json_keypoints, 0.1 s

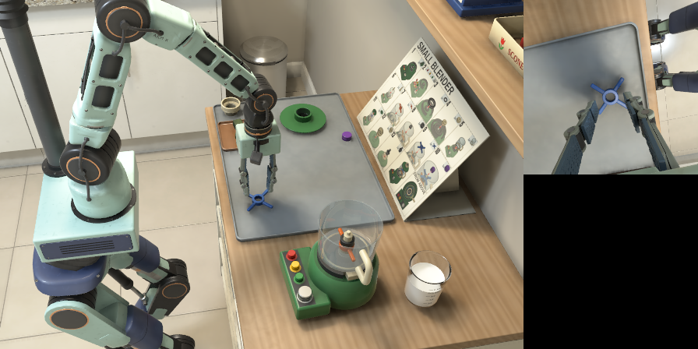R 399 29 66, 0 0 -100, -100 -6 0, 47. Base. Camera 246 -964 1080, 12 71 -70, 99 -16 0
{"arm": {"points": [399.4, 28.5, 186.4, 432.7, 30.8, 66.3, 365.5, 26.6, 66.4]}, "base": [0.0, 0.0, 0.000]}

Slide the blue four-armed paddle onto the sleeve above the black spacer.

{"arm": {"points": [399.3, 28.5, 185.4, 432.7, 30.8, 65.3, 365.5, 26.6, 65.4]}, "base": [0.0, 0.2, 0.000]}
